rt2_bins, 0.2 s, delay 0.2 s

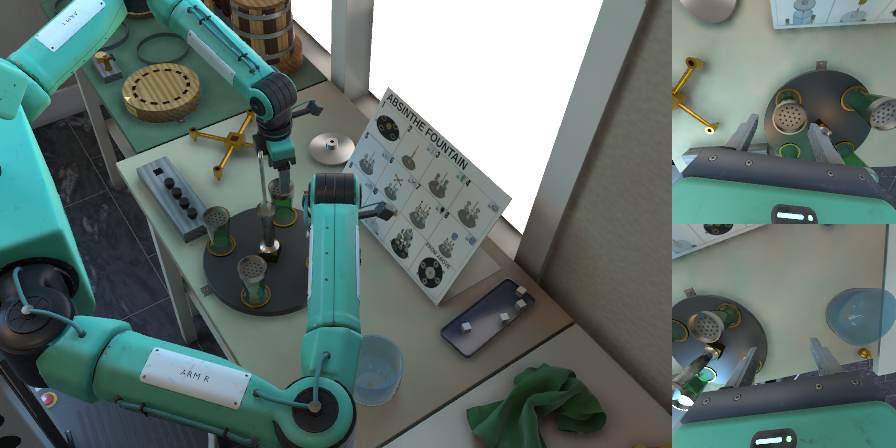R 545 -219 171, 0 0 -100, 1 -100 0, 74. L 571 80 146, 0 0 -100, -13 -99 0, 74. Base. Camera 197 -875 1174, 31 57 -76, 89 -46 1

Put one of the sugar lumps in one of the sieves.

0 128 129 128 128 128 128 83 126 163 133 128 128 131 84 128 128 128
